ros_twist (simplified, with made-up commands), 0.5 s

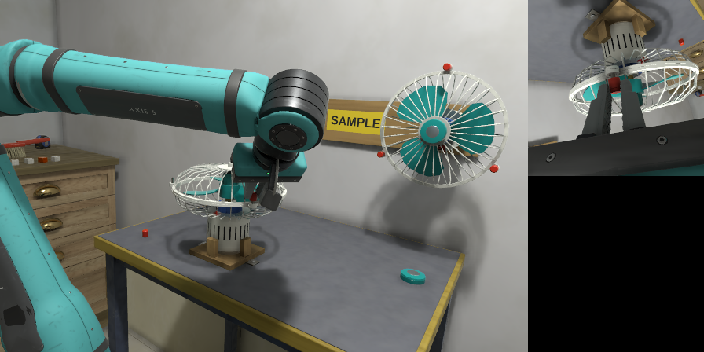R 287 -119 1029, 46 59 -66, -79 62 0, 13. Camera -216 -491 1185, 80 56 -20, 58 -81 6

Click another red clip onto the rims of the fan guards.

twist: {linear: {x: 0.001, y: 0.004, z: -0.023}, angular: {x: 0.00, y: 0.00, z: 0.00}}
gripper: {position: 0.000}
